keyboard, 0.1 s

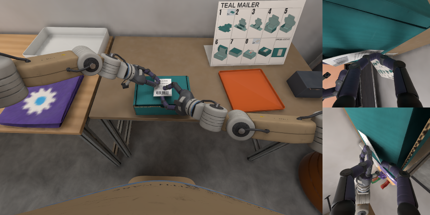R 13 483 376, -59 41 70, -24 73 -63, 22, tips 0 -19 146, 0 20 147. L -18 497 463, 66 66 36, -40 -10 91, 0, tips 0 5 145, 0 -4 146. Base. Head 1 57. Camera 591, 0 84 54, 100 0 0

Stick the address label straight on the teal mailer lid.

R> a1 k2 l3 x1
